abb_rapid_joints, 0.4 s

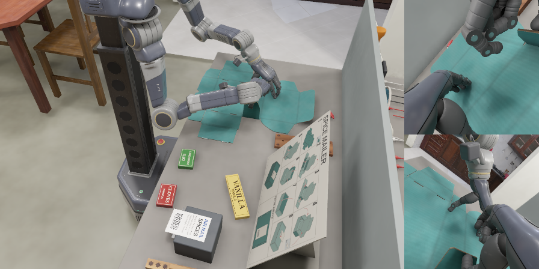R joints 34 21 -40 91 66 -84 -66, 447 -58 68, 7 32 -95, 18 93 33, 30, tips 16 15 107, 16 78 107, 6 44 74, -10 40 66, -21 39 60. L joints 43 27 -80 99 12 -66 23, 476 57 15, 3 0 -100, -93 36 -3, 96, tips 14 11 122, 21 -106 124, 4 -107 125, -13 -107 122, -28 -104 102. Torso joints 587. Base. Camera 466 -1131 942, -15 68 -72, 98 20 -1
T_ROB_R: MoveAbsJ [34.5,20.9,-39.9,90.7,65.8,-84.4,-65.9], vmax, fine, tool0;
T_ROB_R: g_MoveTo 30.4;
T_ROB_R: Set_thumb [15.6,15.2,107.1];
T_ROB_R: Set_index [15.9,77.7,107.4];
T_ROB_R: Set_middle [6.2,43.5,73.9];
T_ROB_R: Set_ring [-9.8,40.1,66.2];
T_ROB_R: Set_little [-21.4,39.2,59.5];
T_ROB_L: MoveAbsJ [42.9,26.9,-80.5,98.6,12.4,-66.3,23.0], vmax, fine, tool0;
T_ROB_L: g_MoveTo 96.0;
T_ROB_L: Set_thumb [14.4,10.7,122.3];
T_ROB_L: Set_index [21.1,-105.7,124.2];
T_ROB_L: Set_middle [4.1,-106.5,124.9];
T_ROB_L: Set_ring [-12.5,-106.9,121.6];
T_ROB_L: Set_little [-28.1,-104.4,102.2];
Set_torso [587.3];
Set_base [0.0,0.0,0.0];

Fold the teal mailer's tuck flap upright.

T_ROB_R: MoveAbsJ [36.3,24.8,-38.8,93.1,65.3,-90.7,-62.1], vmax, fine, tool0;
T_ROB_R: g_MoveTo 29.7;
T_ROB_R: Set_thumb [15.6,15.7,107.1];
T_ROB_R: Set_index [15.8,77.7,107.3];
T_ROB_R: Set_middle [6.2,43.5,74.0];
T_ROB_R: Set_ring [-9.9,40.2,65.7];
T_ROB_R: Set_little [-21.1,39.2,59.6];
T_ROB_L: MoveAbsJ [42.4,26.8,-80.3,96.4,12.9,-65.8,23.3], vmax, fine, tool0;
T_ROB_L: Set_thumb [19.5,7.8,123.4];
T_ROB_L: Set_middle [3.1,-109.8,126.4];
Set_torso [586.5];
Set_base [0.0,0.1,0.0];
